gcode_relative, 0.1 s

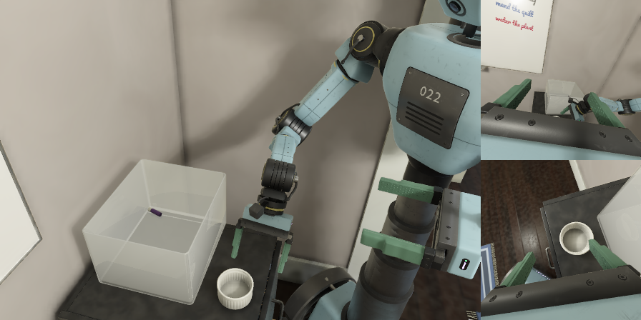R 451 -77 115, 42 30 -86, 66 -75 6, 104. L 417 165 460, 53 -84 -7, -84 -54 2, 110. Camera 783 393 814, -41 -70 -58, -87 50 2

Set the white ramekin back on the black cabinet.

T1 G91 G1 X-2.2 Y-2.1 Z5.7 A0.0 B0.0 C0.0 S110.0
